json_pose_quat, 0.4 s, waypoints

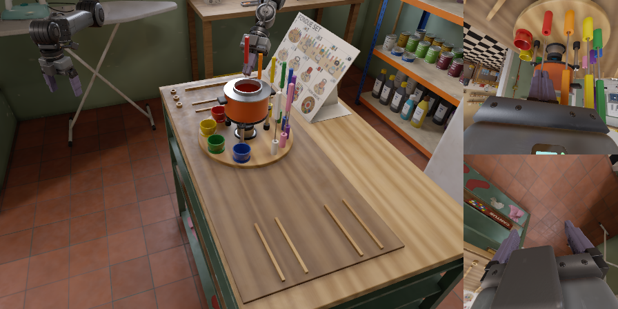R 554 -106 124, 0 0 -100, 0 -100 0, 94. L 342 509 188, 72 -10 -69, 13 99 0, 2. Base. Camera 1387 778 735, -72 -22 -65, -30 95 0
{"right": {"position": [0.554, -0.106, 0.124], "rotation": [0.000, 1.000, 0.000, 0.000], "gripper": 0.094}, "left": {"position": [0.342, 0.509, 0.188], "rotation": [0.393, 0.061, 0.917, -0.026], "gripper": 0.002}, "base": [0.000, 0.000, 0.000]}

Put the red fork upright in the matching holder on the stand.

{"left": {"position": [0.342, 0.508, 0.177], "gripper": 0.000}}
